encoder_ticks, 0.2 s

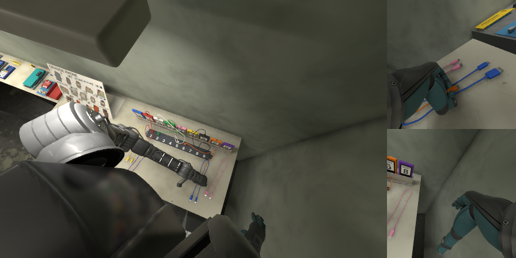R joints -54 12 4 142 5 -51 9, 251 -266 257, -1 0 -100, 100 0 -1, 96, tips 15 -12 123, 21 106 124, 4 106 125, -13 107 122. L joints -3 22 -66 79 8 -19 6, 194 -22 -2, -6 -7 -100, -52 85 -3, 1, tips 18 -35 106, 19 -57 108, 6 -44 64, -10 -42 57. Torso joints 696. Base. Camera 191 42 971, 19 25 -95, 80 -59 0
1430,2189,2092,3663,2103,1463,2154,96,15,-12,123,21,106,124,4,106,125,-13,107,122,2013,2295,1297,2952,2138,1828,2120,1,18,-35,106,19,-57,108,6,-44,64,-10,-42,57,696,0,0,2048

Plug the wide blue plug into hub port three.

1430,2189,2092,3663,2102,1463,2154,96,15,-12,123,21,106,124,4,106,125,-13,107,122,2014,2295,1297,2951,2139,1829,2119,11,18,-27,108,17,-67,108,6,-43,70,-10,-42,64,696,0,0,2048
